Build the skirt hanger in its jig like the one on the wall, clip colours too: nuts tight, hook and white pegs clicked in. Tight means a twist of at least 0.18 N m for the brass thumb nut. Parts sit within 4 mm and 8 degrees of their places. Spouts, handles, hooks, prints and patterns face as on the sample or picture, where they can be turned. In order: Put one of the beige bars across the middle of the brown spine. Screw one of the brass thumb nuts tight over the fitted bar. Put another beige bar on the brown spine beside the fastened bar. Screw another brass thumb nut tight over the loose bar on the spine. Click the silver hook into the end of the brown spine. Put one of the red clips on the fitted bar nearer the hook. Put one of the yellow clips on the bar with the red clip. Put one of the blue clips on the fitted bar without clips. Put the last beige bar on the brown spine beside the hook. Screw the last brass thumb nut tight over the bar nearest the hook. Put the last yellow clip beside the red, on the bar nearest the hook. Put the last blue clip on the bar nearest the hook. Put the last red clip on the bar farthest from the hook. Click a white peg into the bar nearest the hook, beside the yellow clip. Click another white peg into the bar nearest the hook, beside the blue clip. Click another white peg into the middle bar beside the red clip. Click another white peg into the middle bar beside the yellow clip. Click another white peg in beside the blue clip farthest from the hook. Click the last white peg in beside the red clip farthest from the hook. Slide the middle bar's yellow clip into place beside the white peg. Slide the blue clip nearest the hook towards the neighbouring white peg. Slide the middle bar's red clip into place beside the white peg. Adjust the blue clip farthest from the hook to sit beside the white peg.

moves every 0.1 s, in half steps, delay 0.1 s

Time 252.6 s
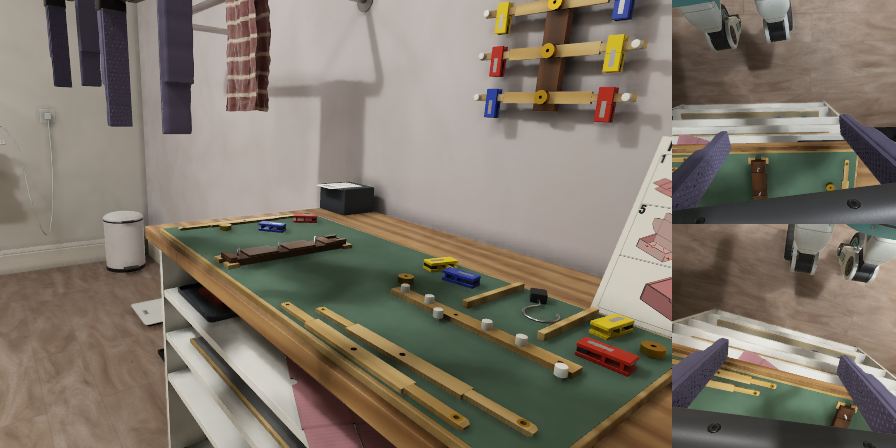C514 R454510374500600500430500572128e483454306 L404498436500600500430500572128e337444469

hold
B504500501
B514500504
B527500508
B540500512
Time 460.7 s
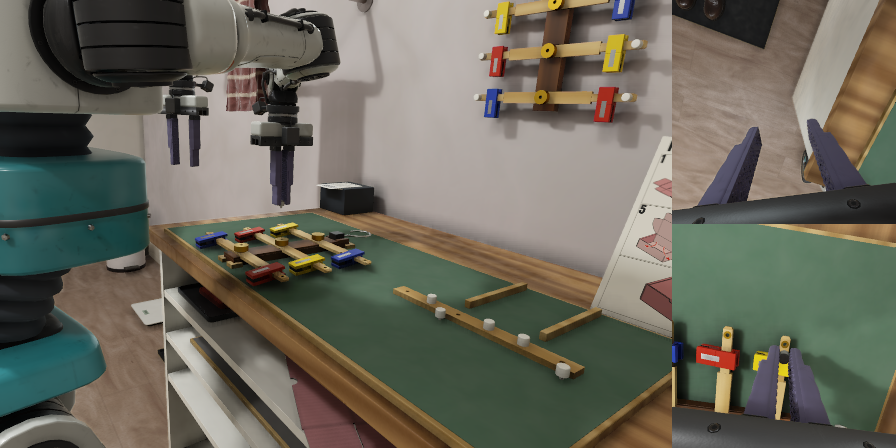C514 R473554508500600500580500560012e490481435 L404541560500600500591500458054e343484517

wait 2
R501522501
R501544501
R501546501
R501534501
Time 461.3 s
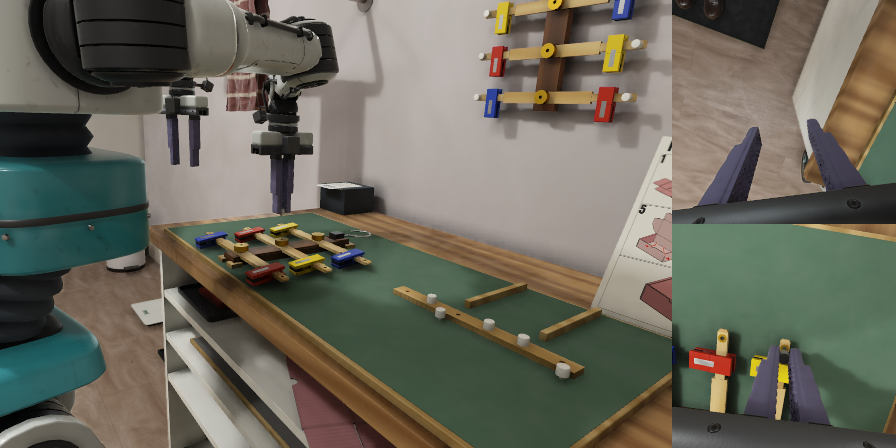C514 R473560508500600500580500560012e490483436 L404542560500600500591500458054e343484517

R501524501496500496500
R499520501493500493500
R499520501493500493500
R500522500494500497500
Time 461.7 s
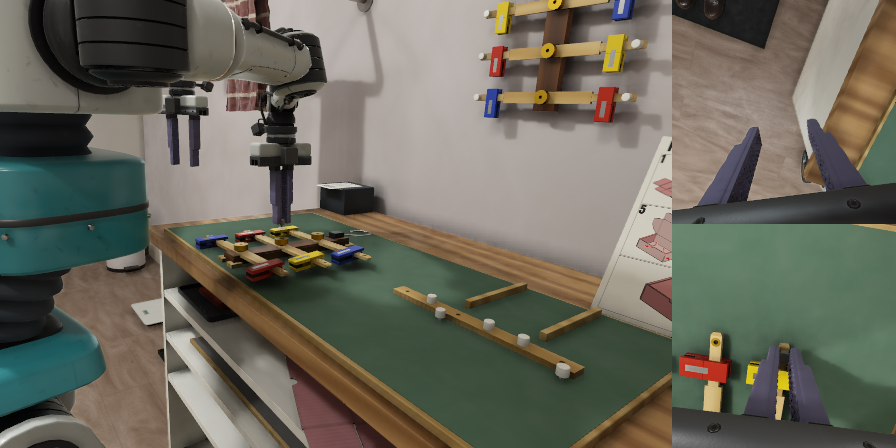C514 R473566509503600496580500560012e485487438 L403542561500600500591500458054e343484517

R501522499496500498500
R501524499
R501524499
hold
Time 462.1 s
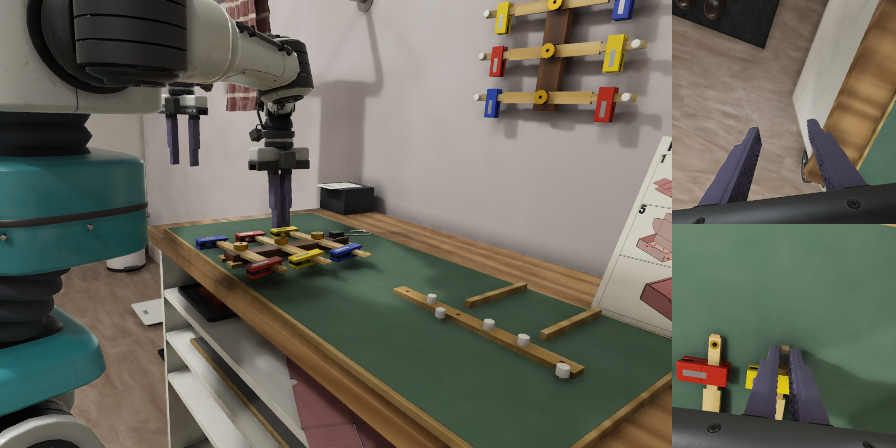C514 R473568509505600494580500560012e481489439 L403541560501600500591500458054e343484517

hold
hold
R501518499
R501508499501500501500
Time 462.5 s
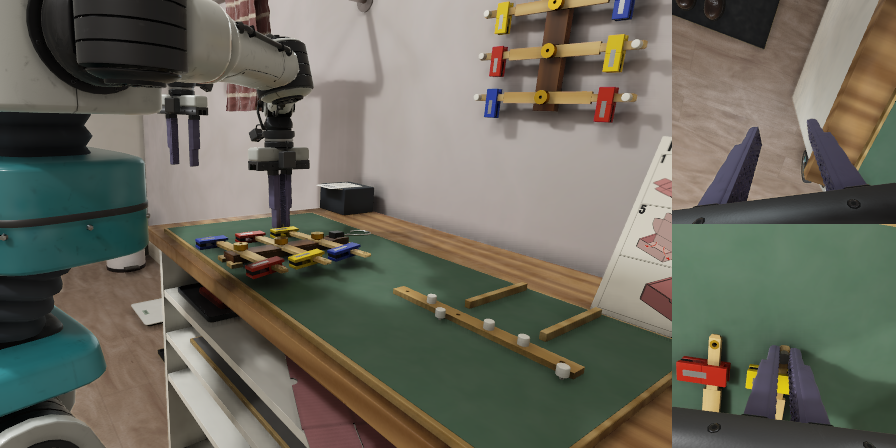C514 R473568509505600494580500559012e481489439 L403541560501600500591500458054e343484517

R501496499503500503500
R503490500507500504500
R503484497510500507500
R501486499508500506500
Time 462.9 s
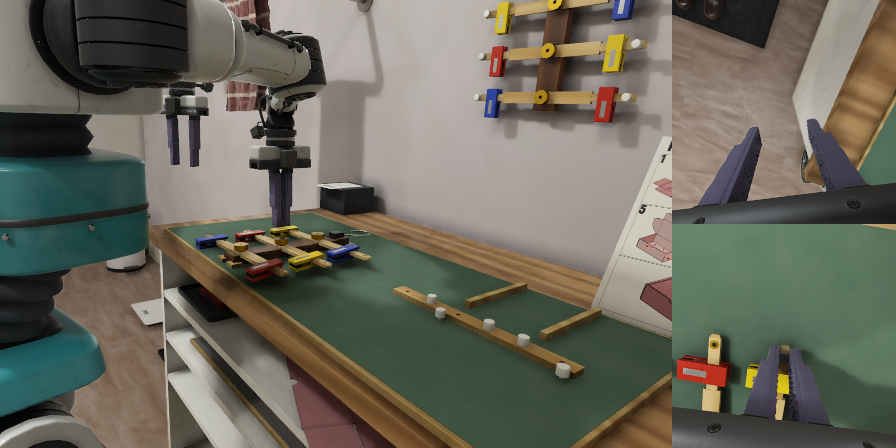C514 R473566509502600498580500560012e485488438 L403542561501600500591499458054e343484517

hold
hold
hold
hold
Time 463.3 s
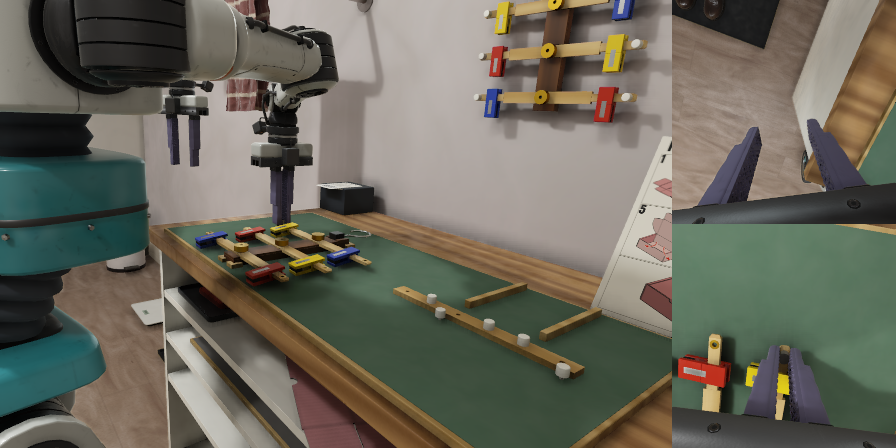C514 R473565508500600500580500560012e490486436 L404541560501600500591500458054e343484517

hold
hold
R500500500500500500515
hold
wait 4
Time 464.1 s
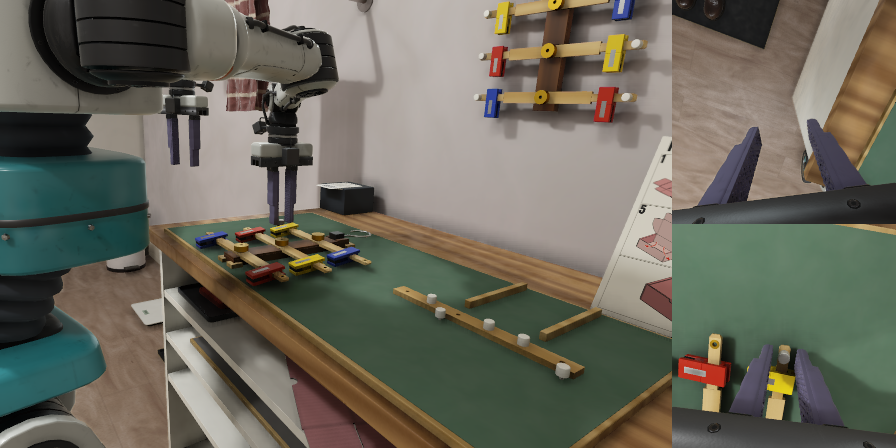C514 R473565508500600500580500560027e490486436 L404541560500600500591500458054e343484517

R501500499
R506484495
R510462488
R527458458
R549468424e588458439
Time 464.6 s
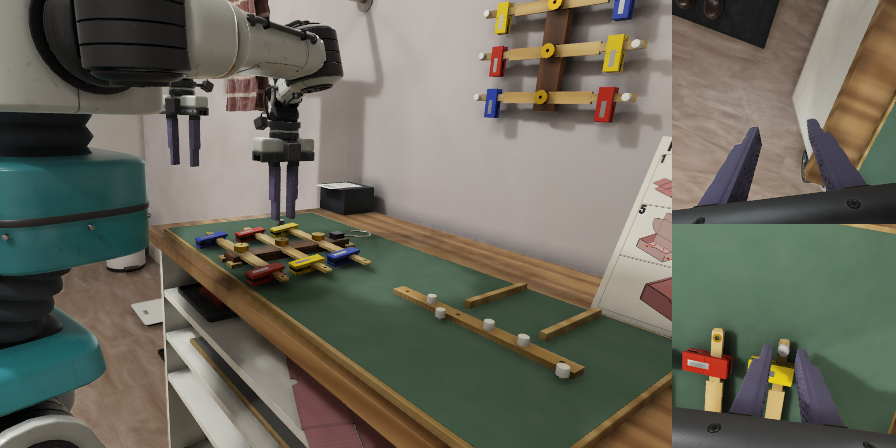C514 R474561507500600501580500560027e492484434 L404542561501600500591500458054e343484517

R564482405e598464420
R569496398e591478413
R569504398e579486409
R567506396
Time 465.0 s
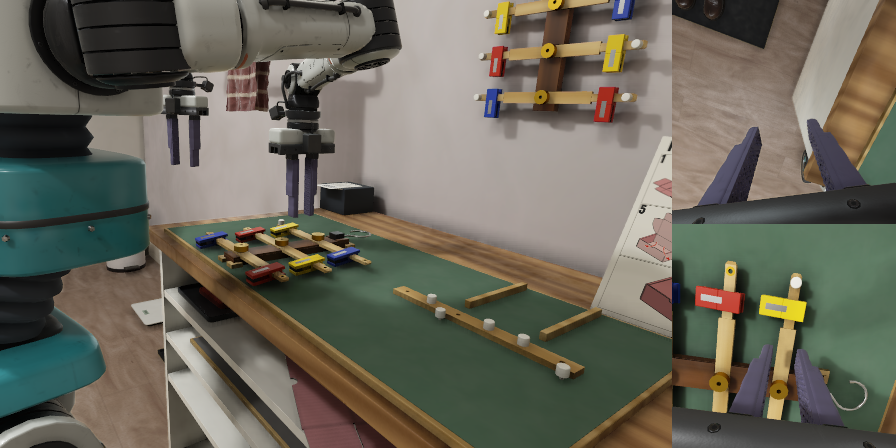C514 R487556488500600501580499560027e513476418 L404541560501600500591499458054e343484517

R569506395
R570504396
R569504395
R569506395
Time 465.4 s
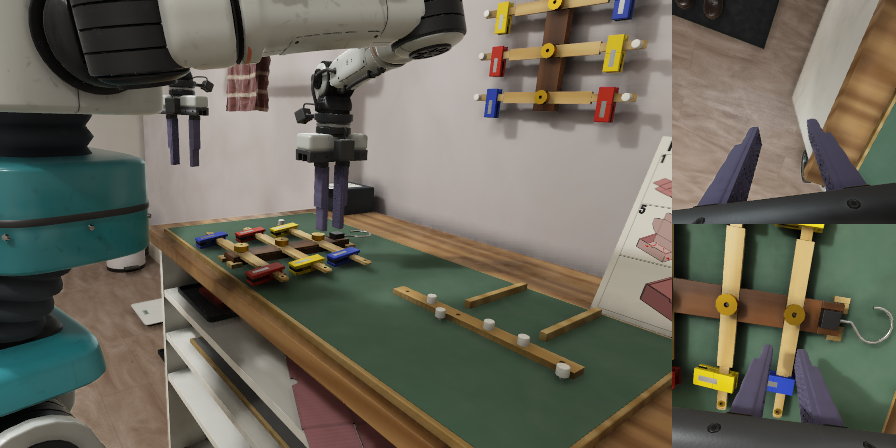C514 R500557469500600501580499560027e527475395 L404541560501600500591499458054e343484517

R569506398
R569504398e514502392
R569504398
R567504399
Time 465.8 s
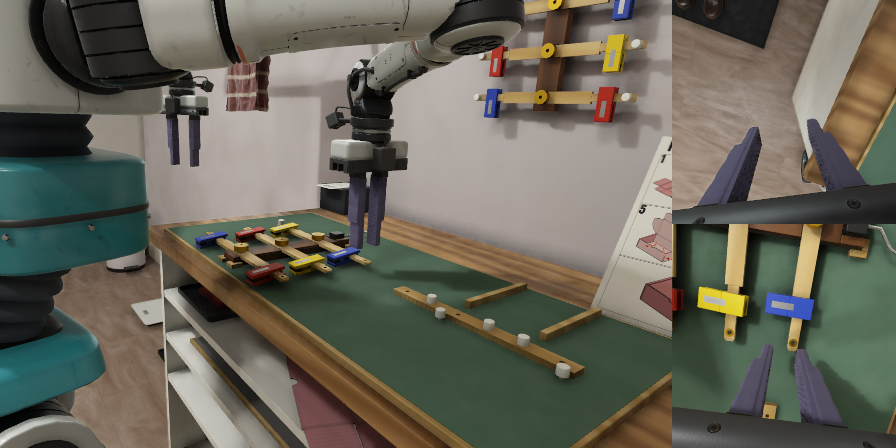C514 R518558443500600501580499560027e533476370 L404542560501600500591499458054e343484517

R567504399
R566504400
R555504416
R542502436
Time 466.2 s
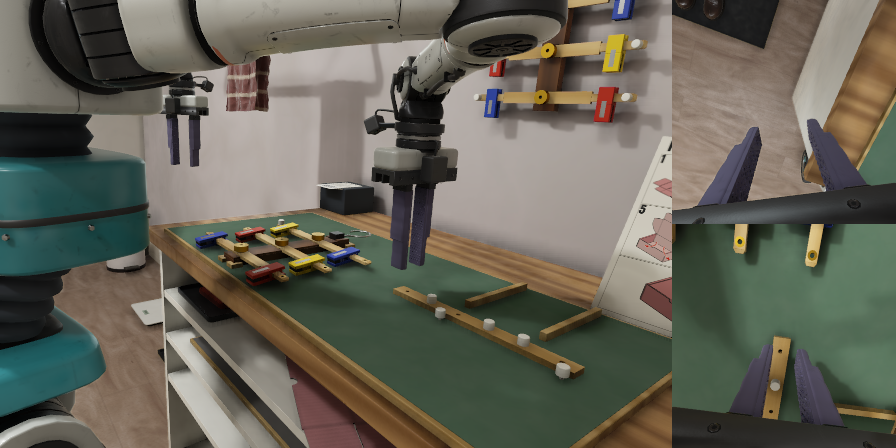C514 R533559421500600501580500560027e531480346 L404541560501600500591499458054e343484517

R525500463
hold
R501500499
hold
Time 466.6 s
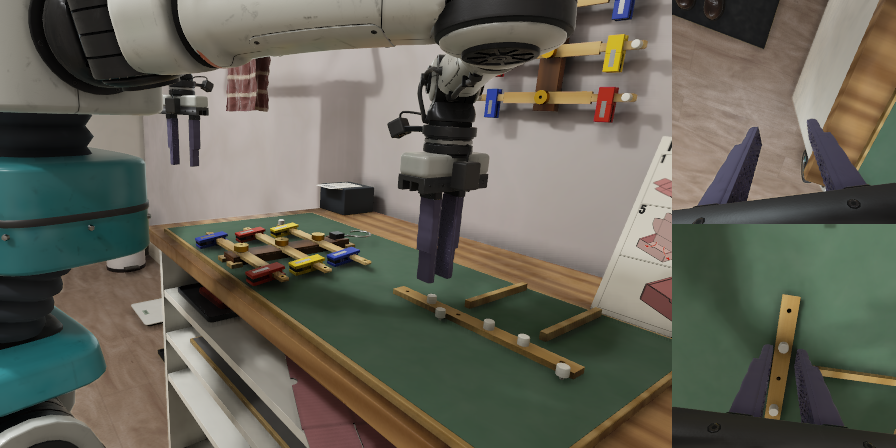C514 R539559411500600501580500560027e528482337 L404541560501600500591499458054e343484517

hold
hold
R500518500
R500536500
R500540500
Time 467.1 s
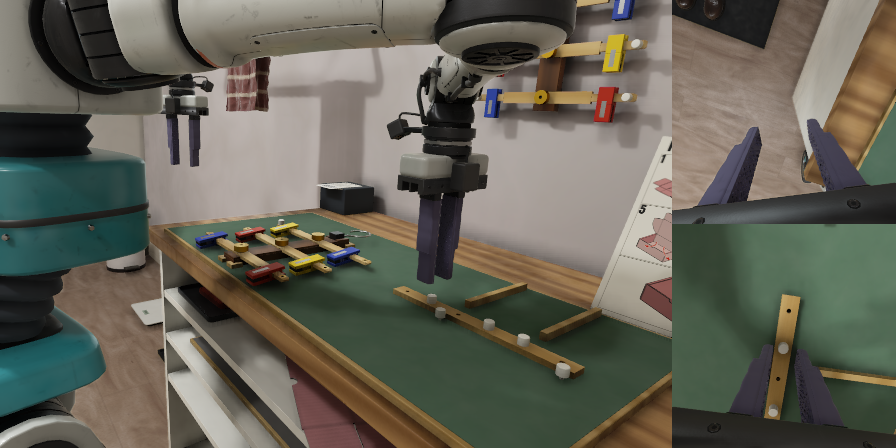C514 R539560412500600501580500560027e528483337 L404541560501600500591500458054e343484517

R500534500
R500520500
hold
hold
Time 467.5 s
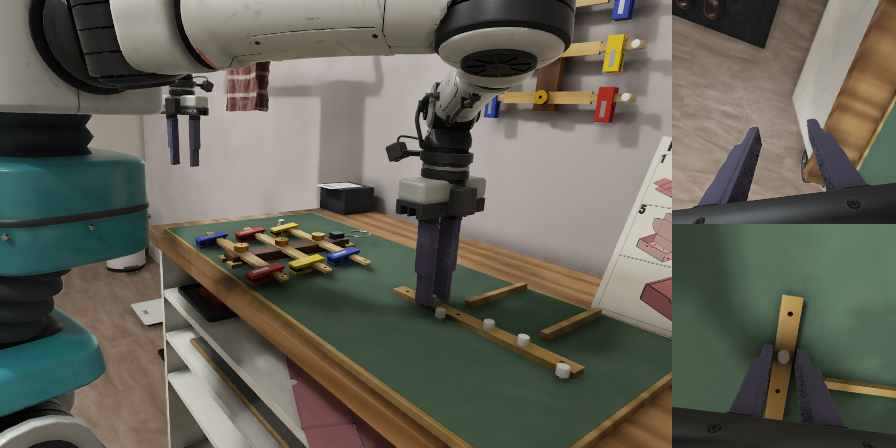C514 R539568411500600500580500560027e529484339 L404541560500600500591500458054e343484517

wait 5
R499500501500500500473
hold
hold
hold
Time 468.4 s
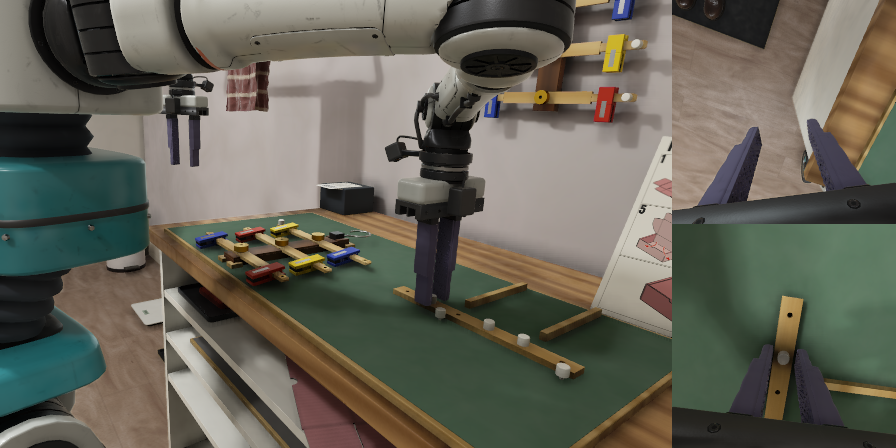C514 R539568412500600500580500560026e529484339 L404541560500600500591500458054e343484517

hold
hold
R500486500
R499460501e497486497
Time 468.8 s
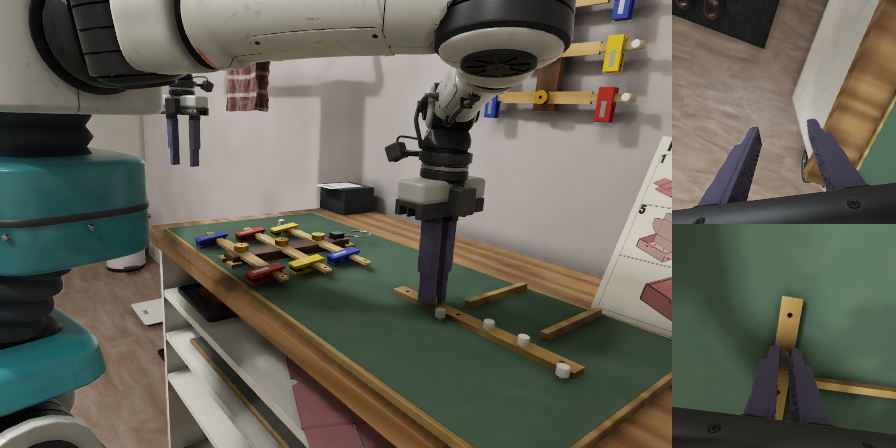C514 R539568412500600500580500560012e529484339 L404541560500600500591500458054e343484517

R488444519
R470440553
R455454581
R447476599
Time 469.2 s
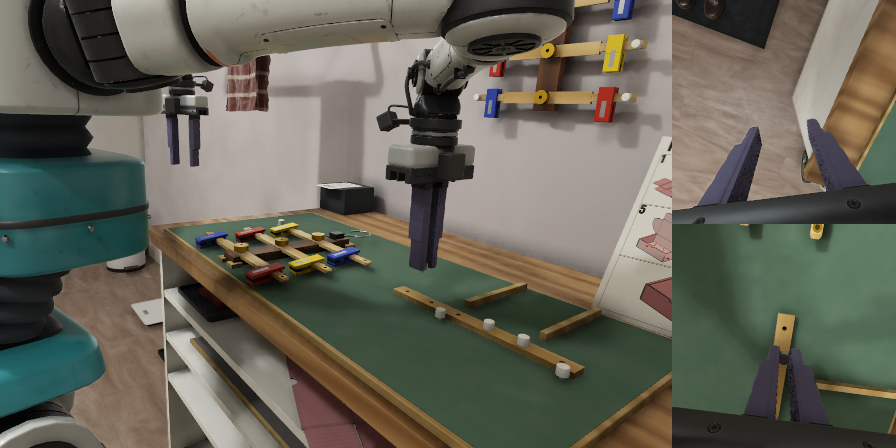C514 R534556419500600501580499560012e530480342 L404541560500600500591500458054e343484517

R443494603e515476609
R441500604e506478609
R447500590e498484598
R459500571
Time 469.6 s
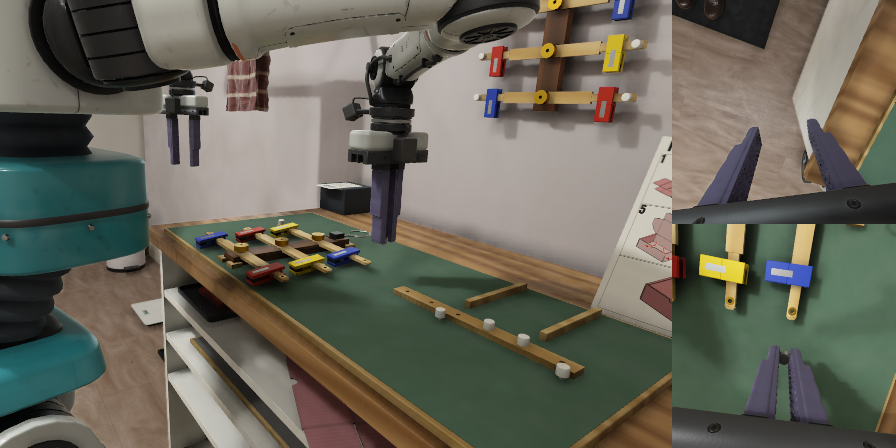C514 R521554442500600499580500560012e533475366 L404542561500600500591500458054e343484517

R476500544
R491500517
hold
hold
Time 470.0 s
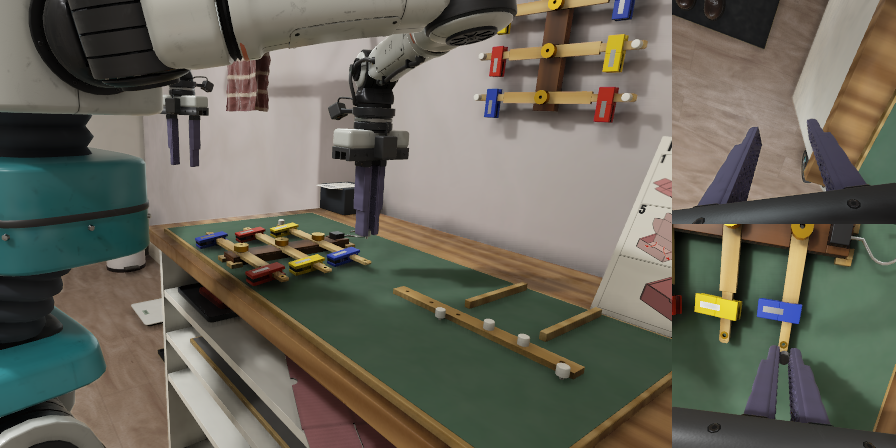C514 R517554449500600500580500559012e532474377 L404542560500600500591500458054e343484517

R500500500
R500504500
R500524500
R500544500
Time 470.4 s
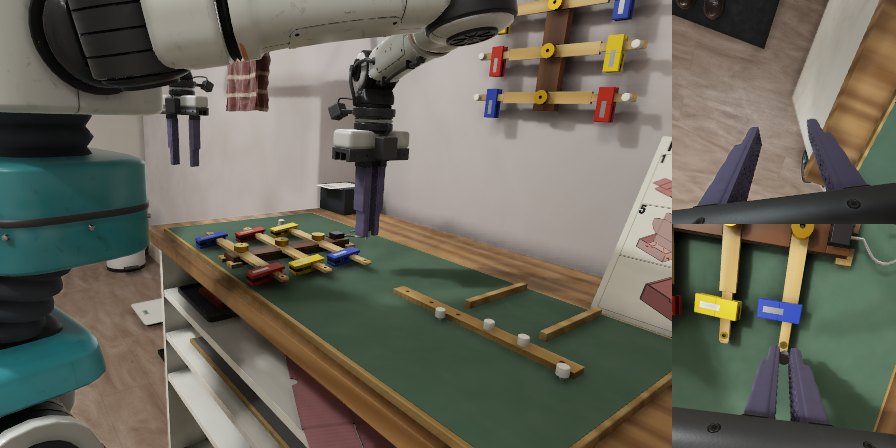C514 R517554449500600500580500560012e532474377 L404541560501600500591500458054e343484517

R501544499
R501534499
R501524499506500503500
R500520497508500506500
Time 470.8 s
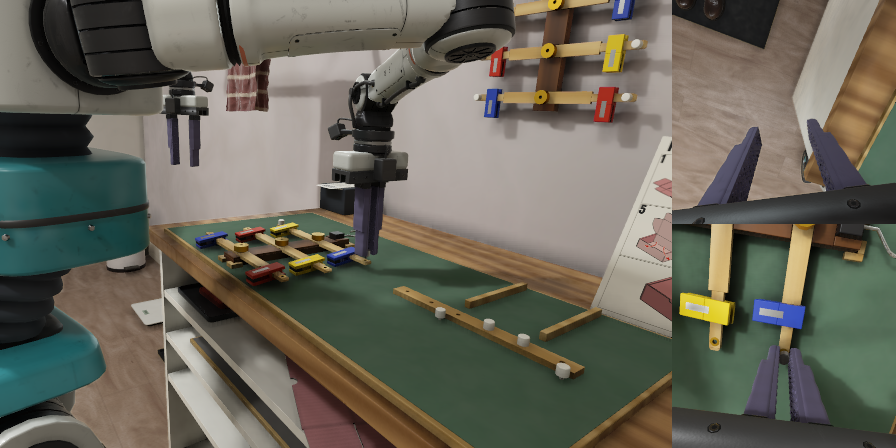C514 R517563449500600500580500560012e532478378 L404541560500600500591500458054e343484517

R500520497508500506500
R500522500505500506500
R499522501
R500524500
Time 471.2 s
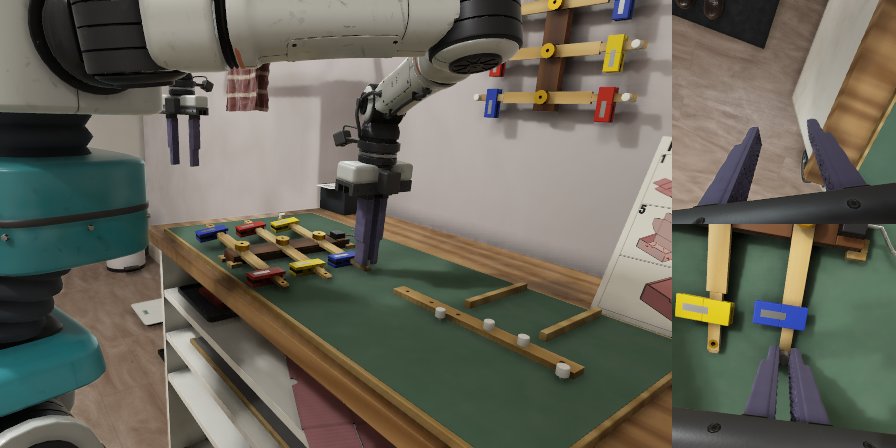C514 R517567449495600506580500559012e533481373 L403541560501600500591499458054e343484517

R500522500
R500518500
hold
hold
R500506500499500499500
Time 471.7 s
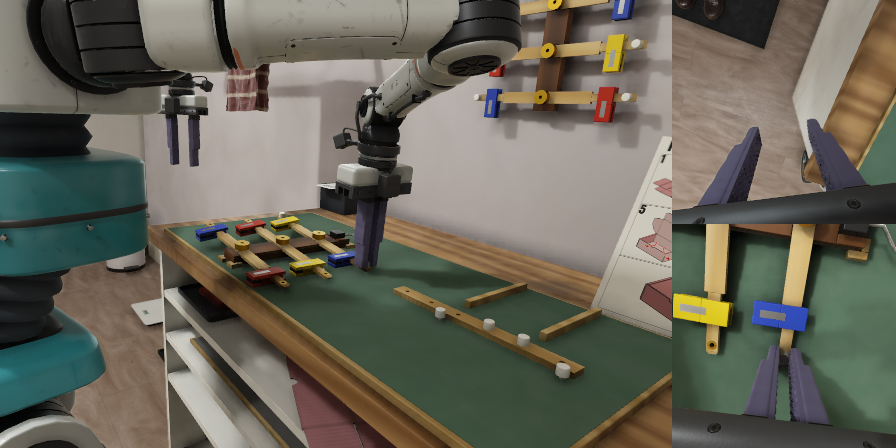C514 R517568449495600507580500560012e533481373 L403541560501600500591499458054e343484517

R499494499494500497500
R500486500492500494500
R500484500490500493500
R500488500493500496500
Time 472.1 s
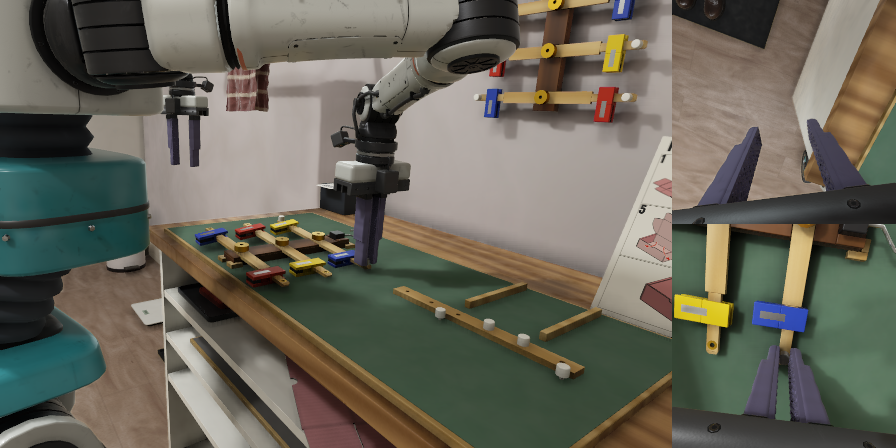C514 R517566449498600503580500560012e533480376 L404542561500600500591500458054e343484517

hold
hold
hold
hold
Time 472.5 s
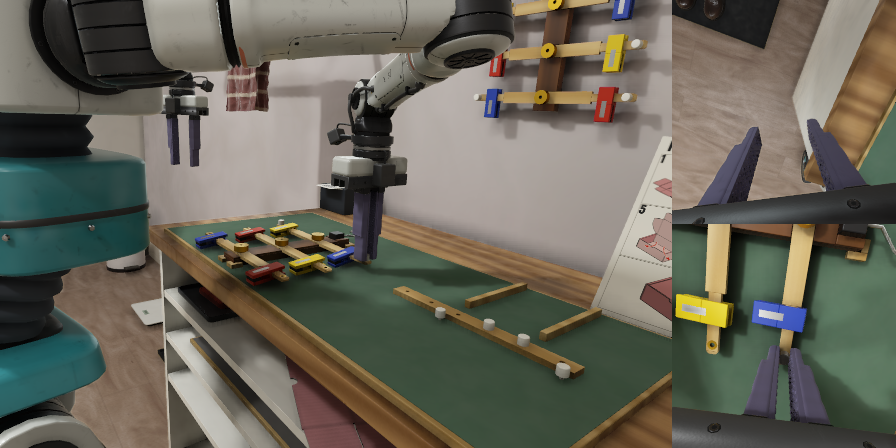C514 R517565449500600500580500560012e532479378 L404541561500600500591500458054e343484517

R500500500500500500515
hold
hold
hold
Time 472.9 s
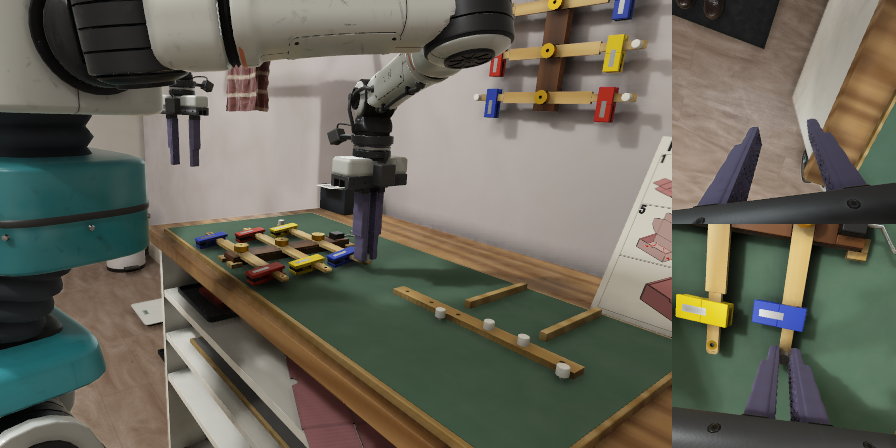C514 R517565449500600500580500560012e532479378 L404541560501600500591500458054e343484517

hold
hold
R501494499
R506474489
R518456472
